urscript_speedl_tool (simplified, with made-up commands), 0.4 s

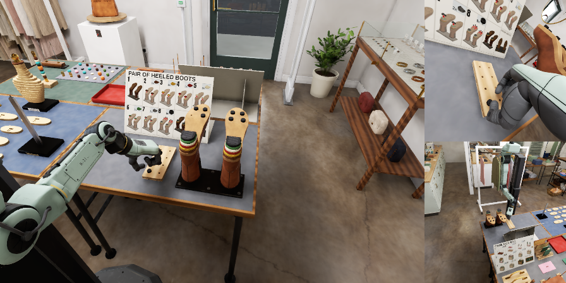R -247 668 629, 0 100 0, 79 0 61, 10, tips 22 36 129, 23 77 130, 8 53 89, -13 49 80. Base. Camera 714, 0 65 76, 100 -1 0

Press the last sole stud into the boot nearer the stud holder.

speedl(in_tool([0.000, 0.000, 0.060, 0.00, 0.00, 0.00]), a=5)
rq_move(233)
set_thumb([0.000, 0.000, 0.000])
set_index([0.000, 0.000, 0.000])
set_middle([0.000, 0.000, 0.000])
set_ring([0.000, 0.000, 0.000])
set_base([0.000, 0.000, 0.000])
